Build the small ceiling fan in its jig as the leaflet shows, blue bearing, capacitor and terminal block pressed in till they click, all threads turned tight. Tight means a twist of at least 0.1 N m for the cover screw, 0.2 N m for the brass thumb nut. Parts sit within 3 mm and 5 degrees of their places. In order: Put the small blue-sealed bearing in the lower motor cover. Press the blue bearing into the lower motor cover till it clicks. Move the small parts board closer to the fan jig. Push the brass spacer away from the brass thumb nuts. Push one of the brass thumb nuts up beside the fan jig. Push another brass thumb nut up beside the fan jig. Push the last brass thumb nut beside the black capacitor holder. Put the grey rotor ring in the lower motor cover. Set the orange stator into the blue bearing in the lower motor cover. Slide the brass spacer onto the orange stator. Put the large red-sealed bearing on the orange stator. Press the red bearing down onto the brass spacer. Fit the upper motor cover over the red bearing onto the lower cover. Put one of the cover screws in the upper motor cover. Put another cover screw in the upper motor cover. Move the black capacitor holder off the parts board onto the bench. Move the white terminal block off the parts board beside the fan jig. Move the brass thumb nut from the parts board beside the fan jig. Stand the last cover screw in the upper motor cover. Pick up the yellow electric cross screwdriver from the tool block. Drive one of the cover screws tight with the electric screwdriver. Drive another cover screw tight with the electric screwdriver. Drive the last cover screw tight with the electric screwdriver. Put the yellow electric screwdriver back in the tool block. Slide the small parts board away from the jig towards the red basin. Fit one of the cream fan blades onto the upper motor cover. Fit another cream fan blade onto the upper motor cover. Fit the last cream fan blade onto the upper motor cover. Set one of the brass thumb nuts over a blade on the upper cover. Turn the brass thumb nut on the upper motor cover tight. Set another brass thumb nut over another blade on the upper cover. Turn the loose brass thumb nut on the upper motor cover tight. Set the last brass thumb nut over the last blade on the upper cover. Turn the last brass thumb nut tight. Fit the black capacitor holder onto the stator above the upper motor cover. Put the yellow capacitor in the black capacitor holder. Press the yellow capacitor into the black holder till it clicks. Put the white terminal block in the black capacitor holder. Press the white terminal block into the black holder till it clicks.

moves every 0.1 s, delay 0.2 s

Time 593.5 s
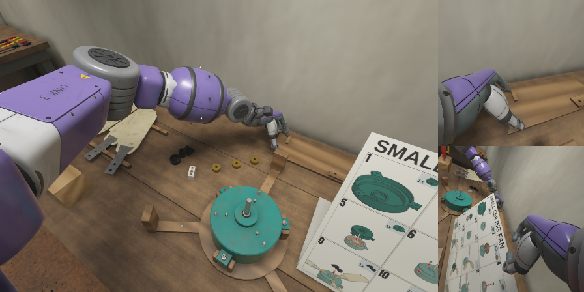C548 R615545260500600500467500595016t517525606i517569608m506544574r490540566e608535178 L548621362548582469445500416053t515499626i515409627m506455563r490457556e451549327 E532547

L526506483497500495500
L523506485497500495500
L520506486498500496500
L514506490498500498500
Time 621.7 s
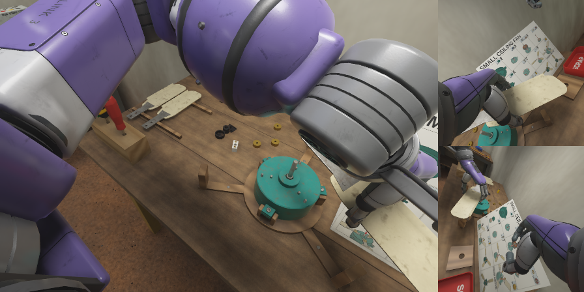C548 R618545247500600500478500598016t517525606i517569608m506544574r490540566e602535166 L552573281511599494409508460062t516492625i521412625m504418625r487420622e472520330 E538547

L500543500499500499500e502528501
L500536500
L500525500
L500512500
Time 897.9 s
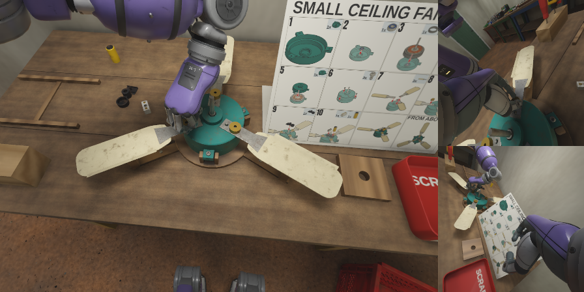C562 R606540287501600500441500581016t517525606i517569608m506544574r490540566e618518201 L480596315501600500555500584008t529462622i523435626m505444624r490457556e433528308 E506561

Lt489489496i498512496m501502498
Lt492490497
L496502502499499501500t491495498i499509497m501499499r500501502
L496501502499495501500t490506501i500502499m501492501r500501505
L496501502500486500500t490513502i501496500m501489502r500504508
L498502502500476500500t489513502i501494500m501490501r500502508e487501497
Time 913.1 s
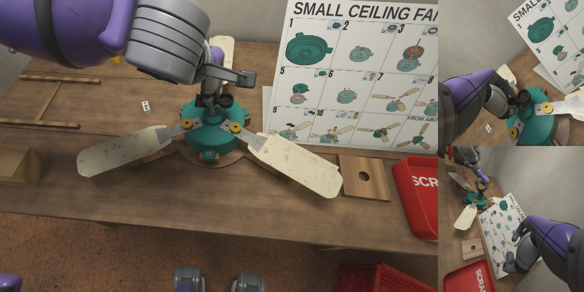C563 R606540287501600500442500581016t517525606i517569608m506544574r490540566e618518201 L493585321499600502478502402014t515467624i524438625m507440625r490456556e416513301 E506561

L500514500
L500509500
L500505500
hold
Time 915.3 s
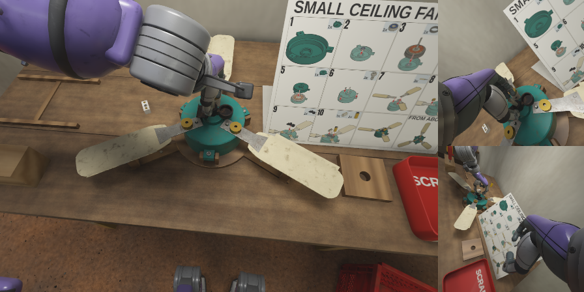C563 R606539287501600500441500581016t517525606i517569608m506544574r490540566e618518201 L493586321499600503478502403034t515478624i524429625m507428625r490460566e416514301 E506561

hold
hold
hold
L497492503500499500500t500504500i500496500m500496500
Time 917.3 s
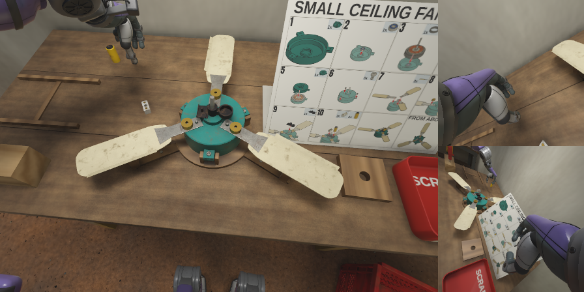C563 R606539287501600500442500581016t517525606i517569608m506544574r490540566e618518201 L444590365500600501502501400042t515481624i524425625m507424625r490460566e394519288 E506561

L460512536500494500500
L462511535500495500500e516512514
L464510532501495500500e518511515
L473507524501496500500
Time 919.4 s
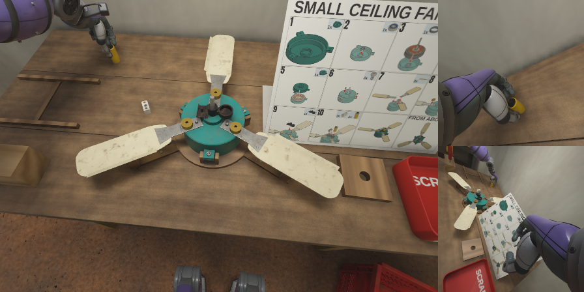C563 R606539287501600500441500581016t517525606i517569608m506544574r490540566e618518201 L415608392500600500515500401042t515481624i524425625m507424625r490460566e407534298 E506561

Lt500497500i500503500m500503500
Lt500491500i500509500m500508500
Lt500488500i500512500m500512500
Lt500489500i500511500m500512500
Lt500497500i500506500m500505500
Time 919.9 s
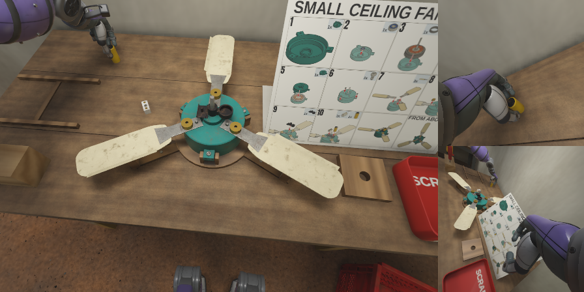C563 R606539287501600500442500581016t517525606i517569608m506544574r490540566e618518201 L415609392500600500515500401035t515478624i524428625m507428625r490460566e408534298 E506561

Lt500501500i500501500
Lt501493498i499503499m499503498r500500499
Lt502484495i499507497m499506497r500500497
Lt502480494i498509497m499508497
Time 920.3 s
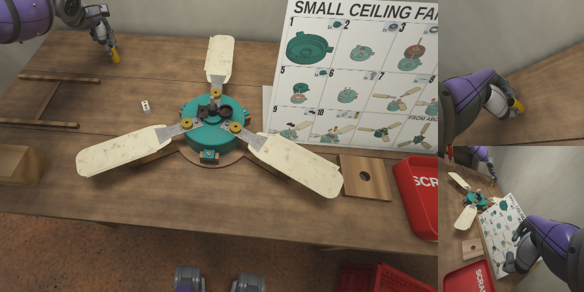C563 R606539287501600500442500581016t517525606i517569608m506544574r490540566e618518201 L415608392500600500515500401021t515473625i524437626m507436626r490460566e408534298 E506561

Lm500508497r500500497
Li498510497m500509497r500500497
hold
Lr500500497
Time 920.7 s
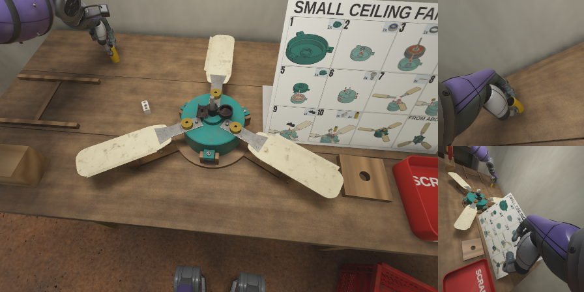C563 R606539286501600500442500581016t517525606i517569608m506544574r490540566e618518201 L415608392500600500515500401018t515470624i524437625m506437625r490460563e408534298 E506561

L500499500r500499497
L500495500
L501489499r500499497
L508483494500503500500
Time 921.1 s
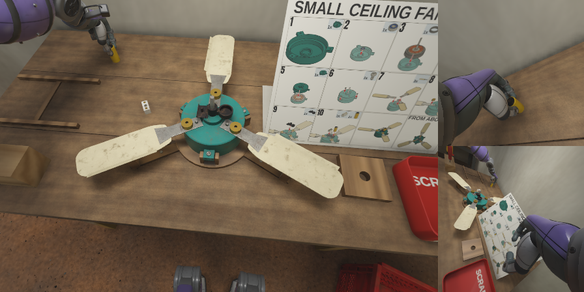C563 R606539287501600500442500581016t517525606i517569608m506544574r490540566e618518201 L415608392500600500515500401017t515470624i524437625m506437625r490459559e408534298 E506561

L516480487499506500500
L527479478499509500500t501482494r500499499e481478486
L536480470500512500500e480477485
L541481466500515500500e481479484
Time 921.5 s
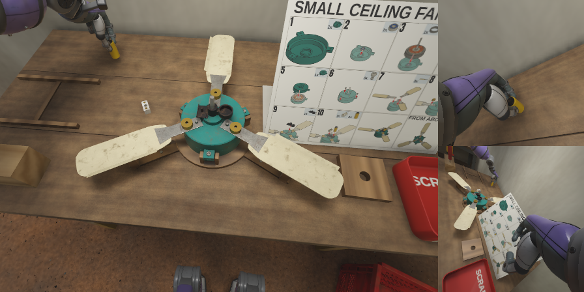C563 R606539286501600500441500581016t517525606i517569608m506544574r490540566e618518201 L418602390500600500511500401017t515470624i524437625m506437625r490458556e404530296 E506561

L541482466499515500500
L542482465499515500500
L542481466499514499500
L543481465499515499500
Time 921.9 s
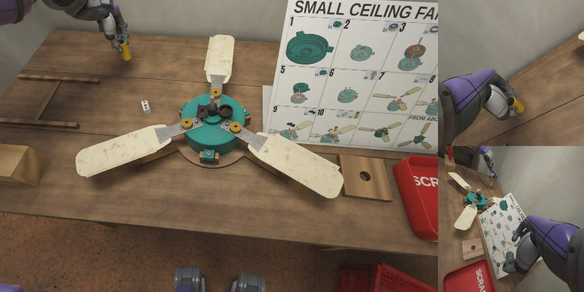C563 R606539286501600500441500581016t517525606i517569608m506544574r490540566e618518201 L433594376500600500492500400017t515470624i524437625m506437625r490457556e396521290 E506561

L541481467499515499500e496490495
L541482467499515500500e499488496
L542481466500514500500e502487499
L543483465499514500500
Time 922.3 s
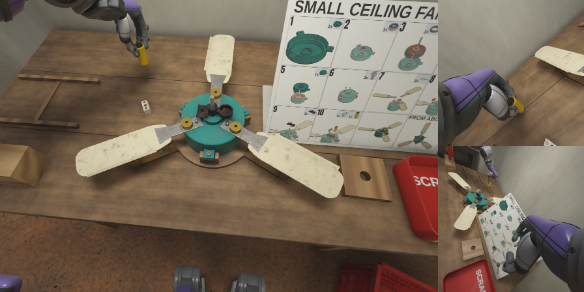C563 R606539287501600500441500581016t517525606i517569608m506544574r490540566e618518201 L451587362500600500472500404017t515470624i524437625m506437625r490457556e393518287 E506561

L542480466499515499500
L542481466499515499500
L542482466500515500500
L541482467500514500500e513487508
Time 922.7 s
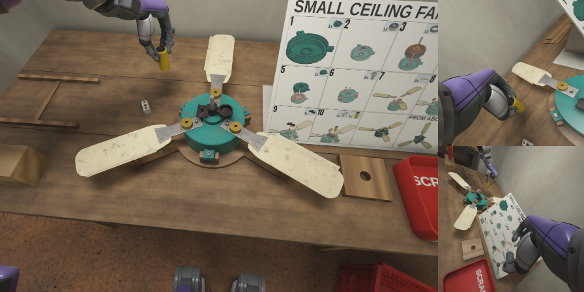C563 R606539286501600500441500581016t517525606i517569608m506544574r490540566e618518201 L468578347500600500453500412017t515470624i524437625m506437625r490457556e394513287 E506561

L542482466499514500500e515484509
L542483466499515499500e519484510
L540489468499514499500
L535505472500512499500
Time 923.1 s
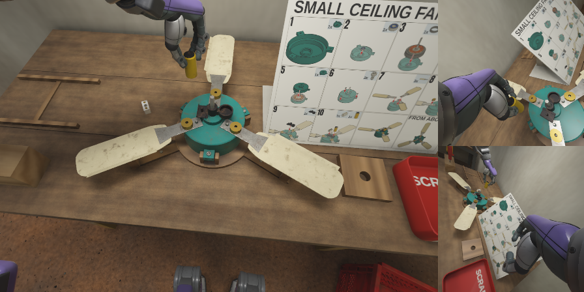C563 R606539287501600500441500581016t517525606i517569608m506544574r490540566e618518201 L485571333500600500435500424017t515470624i524437625m506437625r490457556e399508290 E506561

L526522479500509500500
L514528489500505500500
L505523496
L500514499
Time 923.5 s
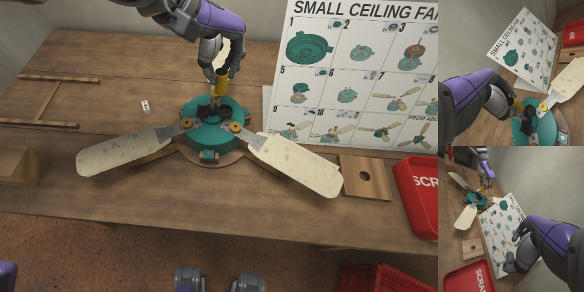C563 R606539286501600500442500581016t517525606i517569608m506544574r490540566e618518201 L499572321500600500423500436017t515470624i524437625m506437625r490457556e407507295 E506561

hold
hold
hold
hold
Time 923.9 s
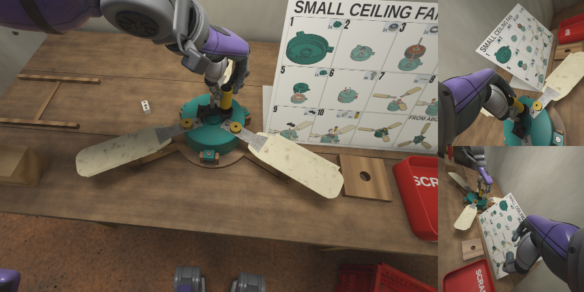C563 R606539286501600500441500581016t517525606i517569608m506544574r490540566e618518201 L500579320500600499422500437017t515470624i524437625m506437625r490457556e408511297 E506561

Lt500482494m500509496r500499500
hold
hold
L501506500500501499500
L501511499
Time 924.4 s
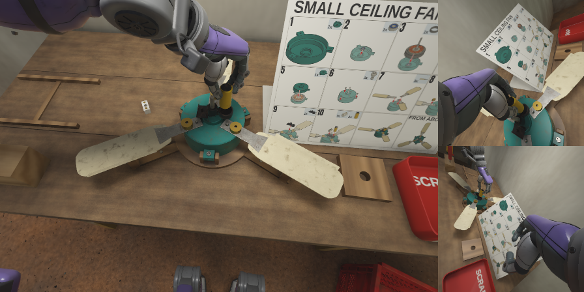C563 R606539286501600500442500581016t517525606i517569608m506544574r490540566e618518201 L500579320501600500422500437017t514470624i524438625m506437625r490457556e408511297 E506561

L500513499e501505502
L500509500
L500508500500500499500
L500508500
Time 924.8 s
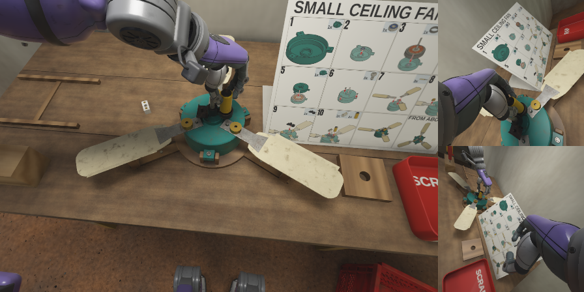C563 R606539287501600500442500581016t517525606i517569608m506544574r490540566e618518201 L500583320501600500422501438017t514470624i524438625m506437625r490456556e408513297 E506561

hold
L500504500
hold
hold
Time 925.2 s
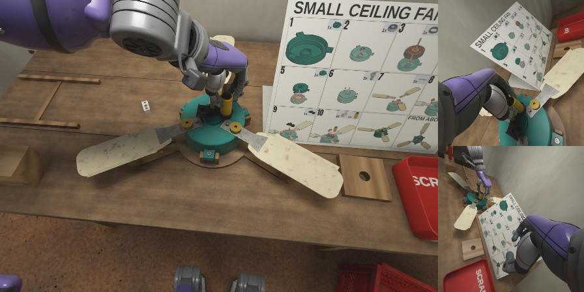C563 R606540287501600500441500581016t517525606i517569608m506544574r490540566e618518201 L501585320503600500422502438017t514470624i524438625m506437625r490456556e408515298 E506561

L499502500t501487496i499508498m500507497
Lt500495499i500503499m500502499
Lt500501500i500499500m500499500
Lt500501500i500498500m500499500
Lt500501500i500498500m500498500
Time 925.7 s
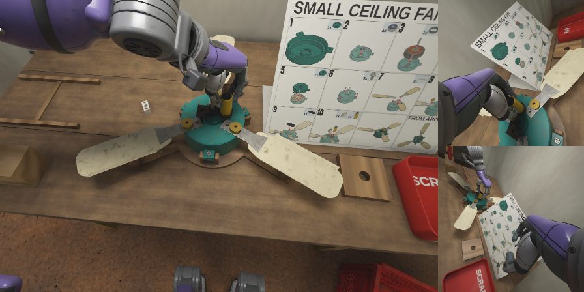C563 R606540287501600500442500581016t517525606i517569608m506544574r490540566e618518201 L501585320503600500422502438018t513470624i524438625m506437625r490456556e408515298 E506561

Lt500502500i500497500m500498500
Lt500505500i500494500m500494500r500501502
Lt501507500i500493500m500493500r500501505
Lt501505500r500501505
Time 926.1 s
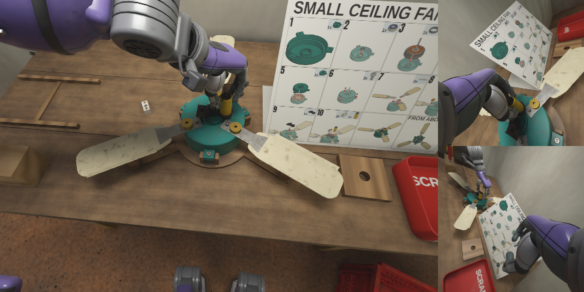C563 R606539287501600500442500581016t517525606i517569608m506544574r490540566e618518201 L500585320502600499422501438023t513472624i524435625m506435625r490456556e408515298 E506561

Lt501502500r500501505
L500499500500500501500r500501505
L502493500500500503500r500502504
L504487500501500505500r500501503
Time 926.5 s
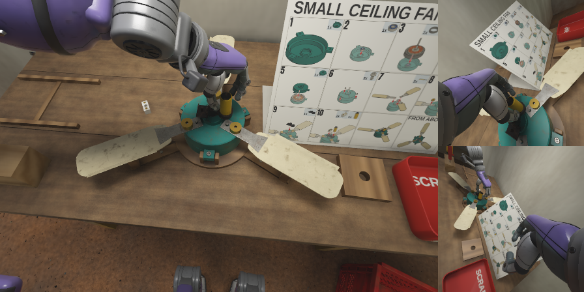C563 R606539287501600500442500581016t517525606i517569608m506544574r490540566e618518201 L500585320502600499422501438035t514478624i524428625m506428625r490458561e408515298 E506561

L505484500501500505500
L503487500501500505500
L502491500
Lt501500500
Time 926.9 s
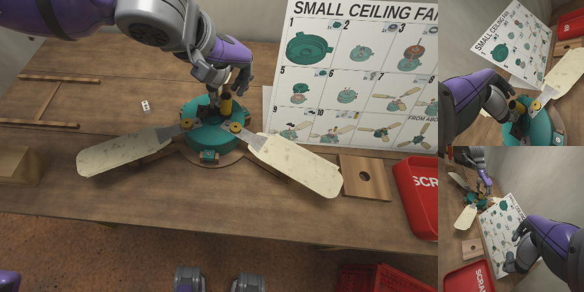C563 R606540287501600500442500581016t517525606i517569608m506544574r490540566e618518201 L501581320497600500422498438036t514478624i524428625m506428625r490460566e411511299 E506561

hold
Lt501498500i500503500m500502500
Lt500496500i500505500m500505500
Li500505500
Lt500497500i500505500m500505500
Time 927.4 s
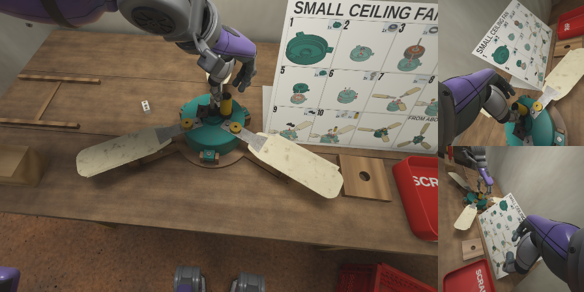C563 R606539287501600500441500581016t517525606i517569608m506544574r490540566e618518201 L502579320494600501422496438035t515478624i524429625m506428625r490459566e413509299 E506561

Lt500497500i500505500m500505500
Li500505500m500505500
Lt500497500i500505500m500505500
Lt500497500i500505500m500505500
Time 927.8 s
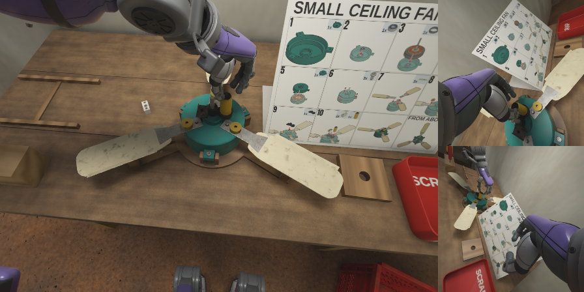C563 R606539287501600500441500581016t517525606i517569608m506544574r490540566e618518201 L502579320494600501422496438024t515474624i524435625m506435625r490459566e413509299 E506561

Lt500497500i500505500m500505500
Lt500496500m500504500
Lt500496500
Lt500496500
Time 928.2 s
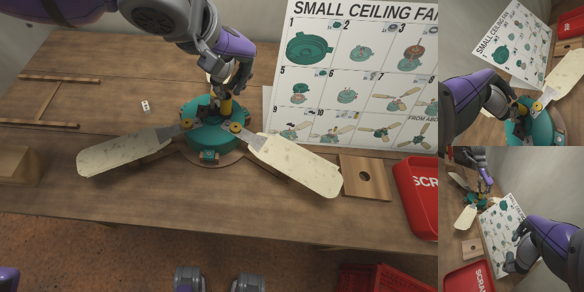C563 R606539287501600500442500581016t517525606i517569608m506544574r490540566e618518201 L502579320494600501422496438015t515471624i524442626m506441625r490459566e413509299 E506561

Lt500496500
Lt500496500
Lt500499500i499502500m500501500
Lt500495499i499504499m500504499r500500498
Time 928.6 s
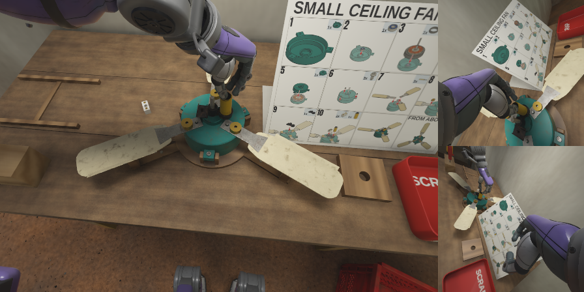C563 R606539287501600500442500581016t517525606i517569608m506544574r490540566e618518201 L502579320494600501422496438008t515466624i524443626m506443625r490459566e413509299 E506561

L500501500t499500500i500501500m500501500r500501500
L500504500t500496499i500501499m500502499r500500499
L499508500t500501501i500498501m500498501r500500501
L499510500
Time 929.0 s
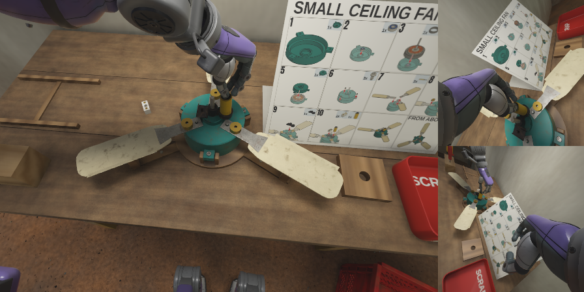C563 R606539287501600500442500581016t517525606i517569608m506544574r490540566e618518201 L502579320494600501422496438001t515462624i523446625m506446625r490460565e413509299 E506561

L499512500r500500501e503504502
L499515501
L498516501t499501500i500500499m501496501
L497517501t498501500m501495502
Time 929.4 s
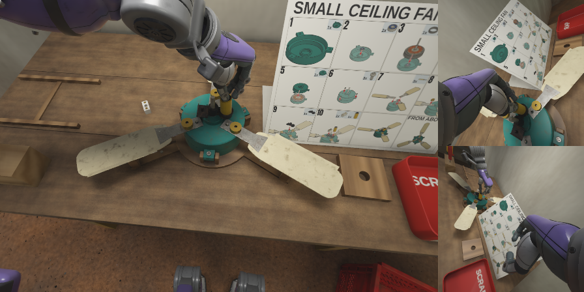C562 R606539287501600500442500581016t517525606i517569608m506544574r490540566e618518201 L502581320495600501422497438002t516463624i523444626m506447624r490460566e413510300 E506561

hold
Lt497503501m500496503
Lt498503501m500498502
Lt498499499i500502499m500501500r500500498
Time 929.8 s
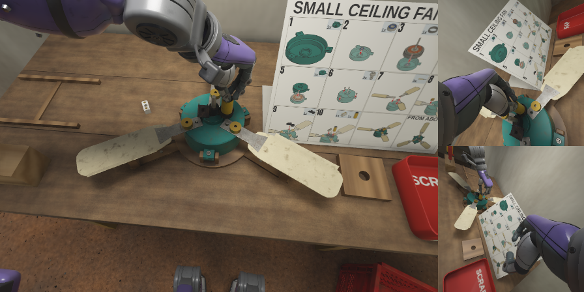C562 R606539287501600500442500581016t517525606i517569608m506544574r490540566e618518201 L502582320495600502422497438001t517460623i523444625m507444624r490460566e414510300 E506561

Lt499498499r500500497
L496512500
L496507500t498501501i500501500m500500501r500500499
L497501500t498507502i500498500m500496501r500500502
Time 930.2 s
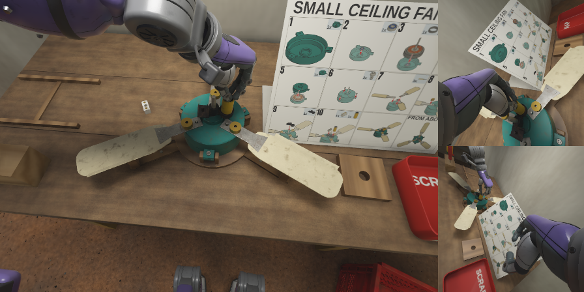C562 R606539287501600500442500581016t517525606i517569608m506544574r490540566e618518201 L502582320495600502422497438000t517458622i524444625m507444624r490460564e414510300 E506561

L498496500t498516503i501490501m500489502r500500503
L500493500t498523502i500483500m500481501
L500493500t499522501i500484500m500483501
Lt500511500m500490500
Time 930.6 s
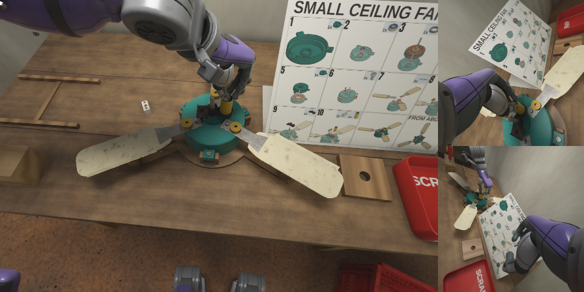C563 R606539287501600500441500581016t517525606i517569608m506544574r490540566e618518201 L502581320494600501422496438008t516463623i524441625m507440624r490460565e413510299 E506561

Lm500497500
hold
Lt500499500
hold
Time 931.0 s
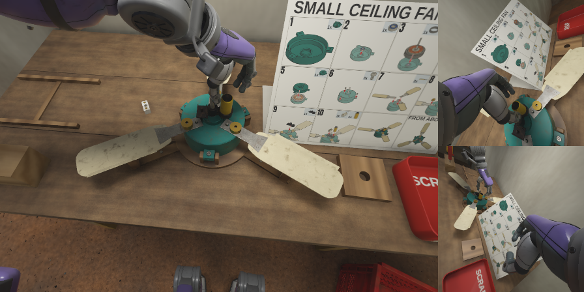C563 R606539287501600500441500581016t517525606i517569608m506544574r490540566e618518201 L502580320494600501422496438043t515482624i524425625m507424625r490460566e413509299 E506561

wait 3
L499507500499500498500
L499513501499500497500
L498515501500500496500
L498514501500500496500
L499508500
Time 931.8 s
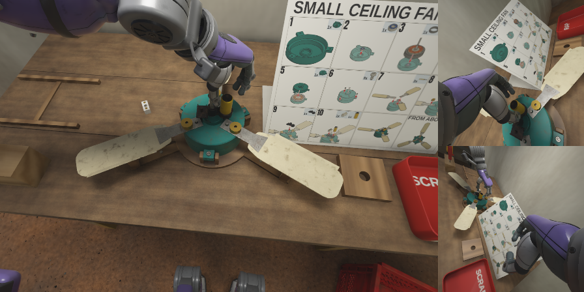C563 R606539287501600500441500581016t517525606i517569608m506544574r490540566e618518201 L501582320496600500422497438042t515482624i524425625m507424625r490460566e412511299 E506561

hold
L500500500
Lt500497500i500502500m500502500
Lt500492500i500508500m500508500
Lt500488500i500512500m500511500
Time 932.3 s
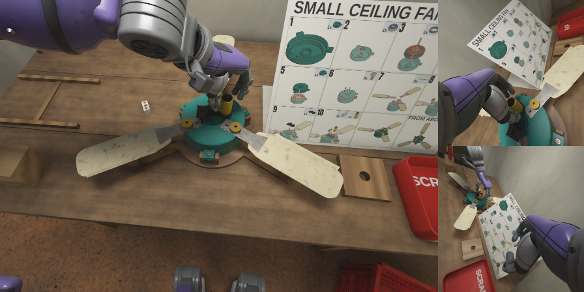C563 R606539287501600500442500581016t517525606i517569608m506544574r490540566e618518201 L501586320500600500422500438042t515482624i524425625m507424625r490460566e410515299 E506561

Lt500489500i500512500m500512500
Lt500498500i499501500m500501500
Lt501492498i499502499m500503499r500500498
Lt501485495i499505498m499506497r500500497
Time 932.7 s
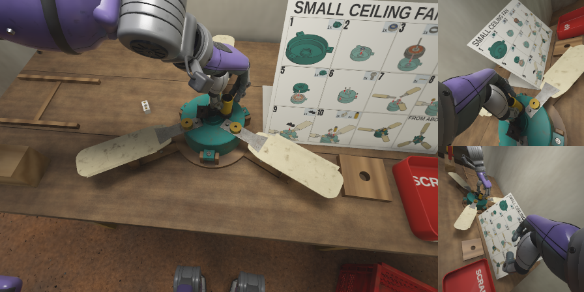C563 R606539287501600500442500581016t517525606i517569608m506544574r490540566e618518201 L501586320500600500422500438021t515471625i524436625m507435625r490460566e410515299 E506561

Lt502481494i499509498m499509497
Lt501484495i499508498r500500497
L500496500t501483494i499509497m500510496r500500497e500495499
L500493500t501489497i499505499m500507498e499491498
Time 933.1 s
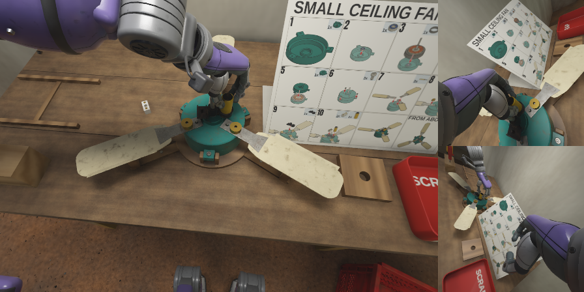C563 R606539287501600500442500581016t517525606i517569608m506544574r490540566e618518201 L501586320500600500422500438017t515468624i524437625m506435625r490460563e410515299 E506561

L500494500r500500497
hold
Lr500499497
hold
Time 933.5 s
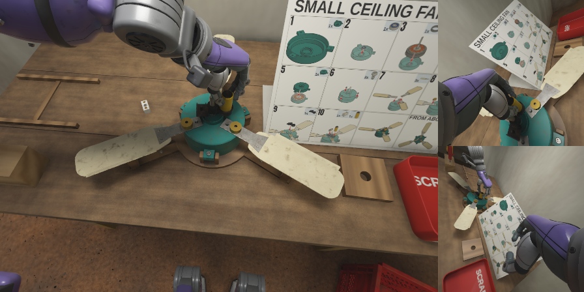C563 R606539286501600500441500581016t517525606i517569608m506544574r490540566e618518201 L501583320500600500422500438018t515469624i524437625m506435625r490460560e410512298 E506561

hold
Lt500488496r500499499
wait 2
L500503500t500488497r500499499
L500507500
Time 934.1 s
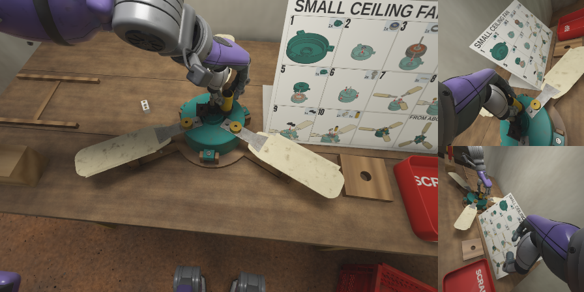C563 R606539286501600500441500581016t517525606i517569608m506544574r490540566e618518201 L501583320500600500422500438018t515469624i523437625m506436625r490458557e410512298 E506561

hold
L500502500
hold
hold
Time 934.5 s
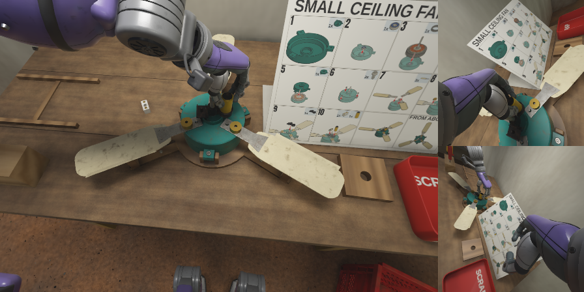C563 R606539286501600500441500581016t517525606i517569608m506544574r490540566e618518201 L501585320500600500422500438018t515469624i523437625m506436625r490457556e410513298 E506561

Lt500494498i500503499m500504498
Lt501500500i500501500m500501500
Lt500501500i500499500m500499500
Lt500501500i500498500m500498500
Lt500502500i500497500m500497500
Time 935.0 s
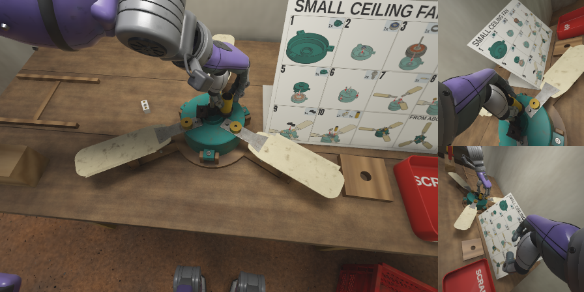C563 R606539286501600500441500581016t517525606i517569608m506544574r490540566e618518201 L501585320500600500422500438019t515470624i524437625m506435625r490457556e410513299 E506561

Lt500503500i500497500m500497500
Lt500508500i500492500m500493500r500501504
Lr500501505
Lr500501505
Li500498500r500501505
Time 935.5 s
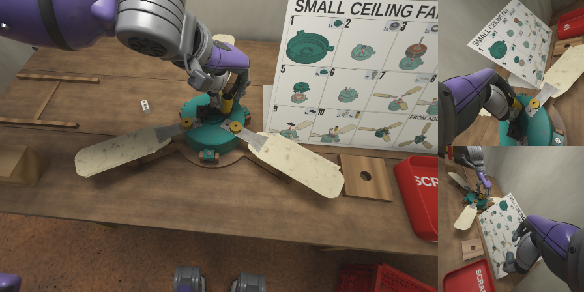C563 R606539286501600500442500581016t517525606i517569608m506544574r490540566e618518201 L501585320500600500422500438028t515474624i524432625m506431625r490457557e410513299 E506561

Lr500501505
Lr500501504
L500497500
L500491500
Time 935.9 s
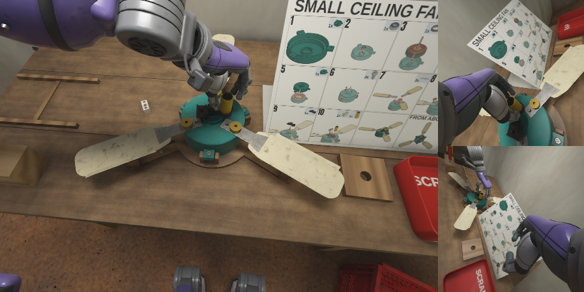C563 R606539286501600500441500581016t517525606i517569608m506544574r490540566e618518201 L501585320500600500422500438037t515479624i524427625m506426625r490459564e410513299 E506561

L500483500
L500476500
L500476500
L500481500
